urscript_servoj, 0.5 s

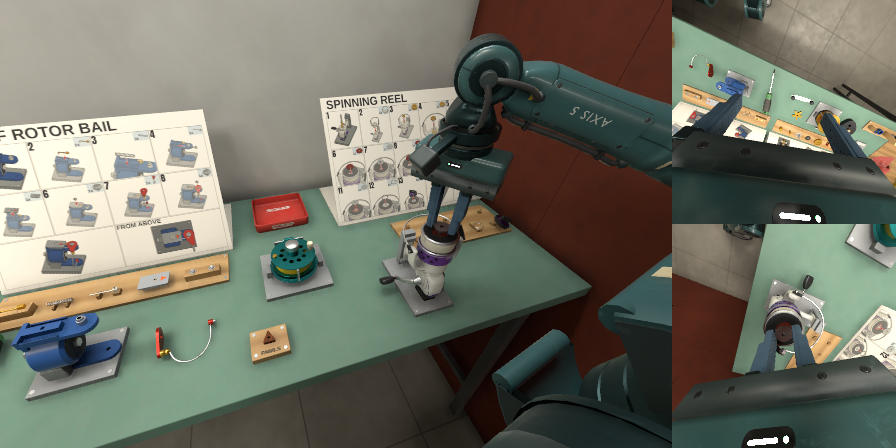R joints 100 82 -79 125 -78 108 -70, 329 -353 177, 1 -4 -100, 91 41 -1, 23. L joints -9 132 29 91 133 -102 20, 379 365 354, 0 0 -100, 0 100 0, 110. Torso joints 305. Base. Head -29 38. Camera 105 -42 445, 69 -38 -62, -48 -88 0
servoj([1.7459, 1.4343, -1.3713, 2.1777, -1.3656, 1.8785, -1.2199]) # right
rq_move(201) # right
servoj([-0.1576, 2.3010, 0.5064, 1.5963, 2.3163, -1.7749, 0.3575]) # left
rq_move(0) # left
set_torso([0.305])
set_base([0.000, 0.000, 0.0000])
set_head([-0.5039, 0.6668])

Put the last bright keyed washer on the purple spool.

servoj([1.7313, 1.4430, -1.3786, 2.1867, -1.3801, 1.8604, -1.2237]) # right
rq_move(222) # right
